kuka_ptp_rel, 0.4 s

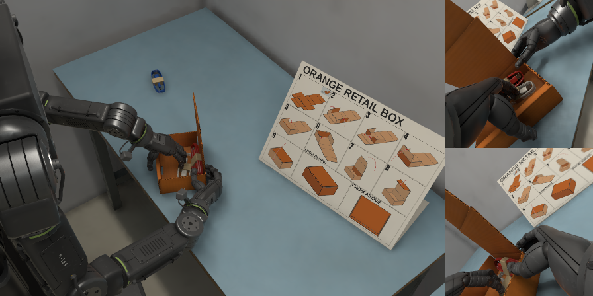R joints -4 9 -22 80 108 -29 -21, 439 14 859, 6 98 -17, 100 -7 -6, 22, tips 14 22 105, 18 56 105, 3 57 105, -11 57 102, -23 58 92. L joints -8 23 -36 116 -3 -63 27, 365 88 831, -1 1 -100, -96 29 1, 69, tips 13 1 105, 17 -81 105, 3 -81 105, -11 -81 102, -23 -81 90. Torso joints 840. Base. Camera 161 -747 1878, 27 60 -75, 91 -41 0

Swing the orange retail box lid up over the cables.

R: GRIP(6.7)
R: SET_thumb({thumb_x -0.9, thumb_y 1.0, thumb_z -0.8})
L: PTP_REL {A1 -2.22, A2 1.11, A3 0.24, A4 2.88, A5 -0.76, A6 -0.61, A7 0.47}
L: GRIP(68.5)
L: SET_middle({middle_x -0.1, middle_y 1.2, middle_z -0.3})
